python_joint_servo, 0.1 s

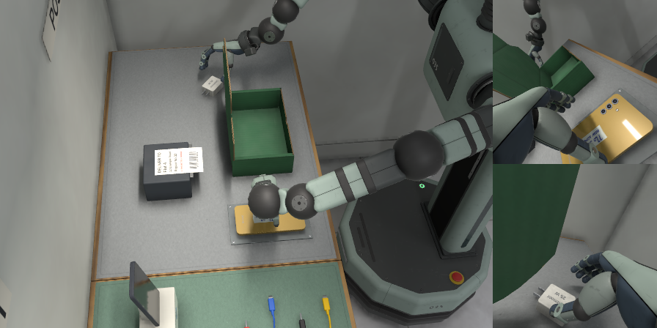R joints 122 21 23 93 22 27 25, 668 -221 858, 44 32 -84, 77 -62 17, 56, tips 13 5 105, 18 74 106, 3 74 105, -10 74 102. L joints 111 28 21 55 -21 -73 -80, 569 238 869, -14 -4 -99, -3 100 -4, 81, tips 13 10 103, 18 -89 104, 3 -89 105, -11 -90 102. Torso joints 641. Base. Camera 717 939 1935, -8 -61 -79, -99 12 1
right.servo_j([2.123, 0.360, 0.407, 1.624, 0.380, 0.476, 0.444])
right.gripper.move(0.056)
right.move_thumb(0.013, 0.005, 0.105)
right.move_index(0.018, 0.074, 0.106)
right.move_middle(0.003, 0.074, 0.105)
right.move_ring(-0.010, 0.074, 0.102)
left.servo_j([1.942, 0.496, 0.373, 0.959, -0.374, -1.266, -1.402])
left.gripper.move(0.081)
left.move_thumb(0.013, 0.010, 0.103)
left.move_index(0.018, -0.089, 0.104)
left.move_middle(0.003, -0.089, 0.105)
left.move_ring(-0.011, -0.090, 0.102)
torso.move(0.641)
base.move(0.000, 0.000, 0.000)

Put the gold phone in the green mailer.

right.servo_j([2.125, 0.361, 0.406, 1.629, 0.379, 0.481, 0.445])
left.servo_j([1.882, 0.469, 0.391, 0.863, -0.383, -1.323, -1.432])
